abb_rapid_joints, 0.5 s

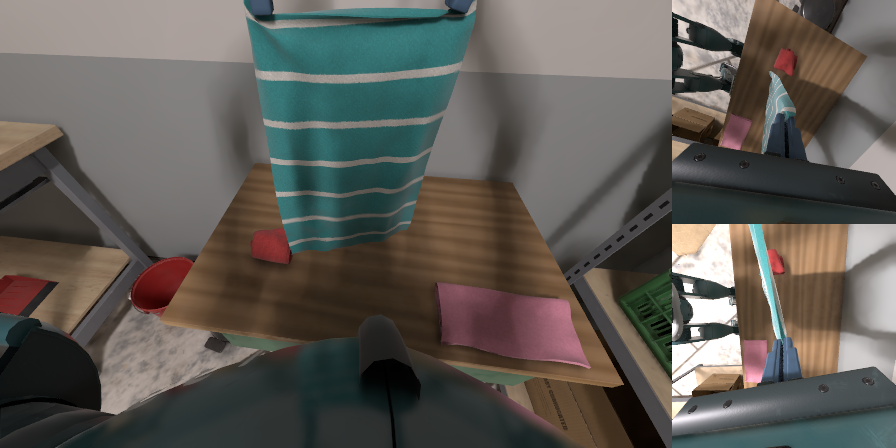R joints 126 17 -88 59 -57 106 -52, 489 -68 1262, 3 24 -97, 97 22 8, 2. L joints 138 26 -102 75 126 -108 -28, 442 140 1260, 7 0 -100, 98 20 7, 2. Torso joints 366. Base. Camera 107 12 1293, 67 10 -73, 15 -99 0
T_ROB_R: MoveAbsJ [125.7,17.4,-88.1,58.8,-56.7,105.5,-52.0], vmax, fine, tool0;
T_ROB_R: g_MoveTo 2.2;
T_ROB_L: MoveAbsJ [138.0,26.0,-102.0,75.1,126.4,-108.0,-27.6], vmax, fine, tool0;
T_ROB_L: g_MoveTo 2.0;
Set_torso [366.1];
Set_base [0.0,0.0,0.0];

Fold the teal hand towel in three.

T_ROB_R: MoveAbsJ [123.8,20.1,-91.6,60.1,-69.4,90.1,-54.0], vmax, fine, tool0;
T_ROB_R: g_MoveTo 0.9;
T_ROB_L: MoveAbsJ [132.5,20.0,-103.6,66.7,110.7,-94.2,-39.6], vmax, fine, tool0;
T_ROB_L: g_MoveTo 0.2;
Set_torso [367.3];
Set_base [0.0,-0.2,0.0];
